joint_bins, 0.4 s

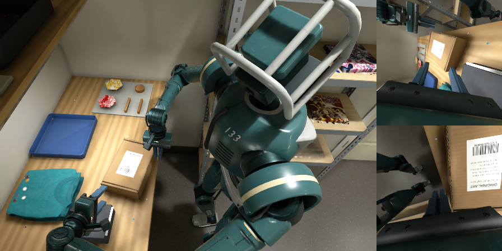R joints 28 51 -56 131 53 -87 173, 305 -156 98, 4 18 -98, 96 -29 -1, 6. L joints 61 23 -65 60 119 -82 3, 504 32 186, -34 -77 -54, 21 50 -84, 50. Torso joints 498. Base. Camera 318 388 961, -15 -62 -77, -98 17 5

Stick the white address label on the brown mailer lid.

92 106 146 100 98 133 103 0 128 128 128 128 128 128 128 115 128 128 128 128
